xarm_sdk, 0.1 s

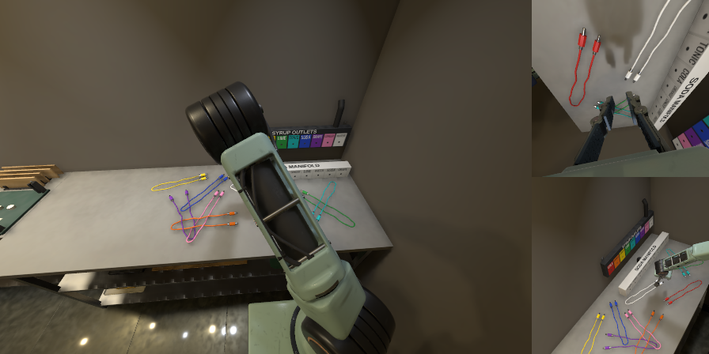R 542 65 157, 13 -48 -87, 97 26 0, 28. Base. Head -4 44. Camera 2 129 757, 72 -5 -69, -7 -100 0
arm.set_servo_cartesian([542.0, 64.6, 157.0, 179.7, 29.7, 105.0])
arm.set_gripper_position(172)
base.move(0.0, 0.0, 0.0)
head.move(-4.0, 43.9)

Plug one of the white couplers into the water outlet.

arm.set_servo_cartesian([556.4, 56.6, 144.0, 179.6, 33.3, 96.4])
base.move(0.0, 0.2, 0.0)
head.move(-3.8, 44.1)
